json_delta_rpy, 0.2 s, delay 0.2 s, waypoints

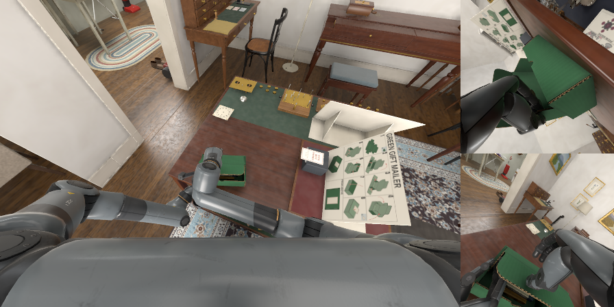R 455 78 1016, 19 -1 -98, 98 -7 20, 37, tips 16 17 124, 26 71 124, 6 71 124, -15 71 121. L 470 141 914, 100 4 2, -4 100 -6, 0, tips 17 -31 123, 24 -47 122, 6 -49 123, -13 -50 121. Base. Head 0 58. Camera 118 2 1628, 53 0 -85, 0 -100 0

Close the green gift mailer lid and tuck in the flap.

{"right": {"position": {"x": 2.0, "y": -2.0, "z": 0.0}, "rotation": {"roll": 0.0, "pitch": -0.2, "yaw": 0.2}, "grip": 0.35, "thumb": {"thumb_x": 0.1, "thumb_y": 3.9, "thumb_z": 0.0}, "index": {"index_x": -0.4, "index_y": -0.1, "index_z": 0.0}, "ring": {"ring_x": 0.1, "ring_y": 0.0, "ring_z": 0.0}}, "left": {"position": {"x": -20.0, "y": 0.0, "z": 0.0}, "rotation": {"roll": -0.5, "pitch": -1.0, "yaw": -2.5}, "grip": 0.13, "thumb": {"thumb_x": 0.4, "thumb_y": 6.1, "thumb_z": 0.0}, "index": {"index_x": 1.1, "index_y": -11.4, "index_z": 0.8}, "middle": {"middle_x": 0.0, "middle_y": -10.0, "middle_z": 0.0}, "ring": {"ring_x": -1.1, "ring_y": -8.1, "ring_z": -0.1}}, "base": {"forward": 0.0, "left": -0.1, "turn_left": 0.0}, "head": {"pan": -0.1, "tilt": 0.0}}
